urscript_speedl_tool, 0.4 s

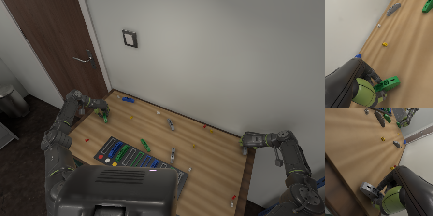R 432 842 479, 4 94 33, -97 -4 23, 4, tips 15 32 124, 16 58 126, 7 44 73, -10 40 65, -21 39 58. L -369 841 699, 4 100 1, -92 4 -39, 5, tips 15 -30 124, 16 -57 126, 7 -43 74, -10 -40 66, -21 -39 59. Base. Camera 883, -1 74 67, 100 1 0

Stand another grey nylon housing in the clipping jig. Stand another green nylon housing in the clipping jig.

speedl(in_tool([0.016, 0.096, -0.120, 0.02, -0.02, 0.08]), a=5) # right
rq_move(255) # right
set_thumb([0.002, 0.012, -0.004]) # right
set_index([0.003, -0.009, -0.004]) # right
set_middle([0.000, 0.000, -0.006]) # right
set_ring([0.000, 0.000, -0.006]) # right
set_little([0.001, 0.000, -0.003]) # right
speedl(in_tool([0.084, -0.029, -0.114, -0.01, 0.01, 0.22]), a=5) # left
rq_move(255) # left
set_thumb([0.002, -0.024, -0.007]) # left
set_index([0.003, 0.019, -0.009]) # left
set_middle([0.000, 0.000, -0.009]) # left
set_ring([0.000, 0.002, -0.009]) # left
set_little([0.002, -0.003, -0.009]) # left
set_base([0.000, 0.000, 0.000])
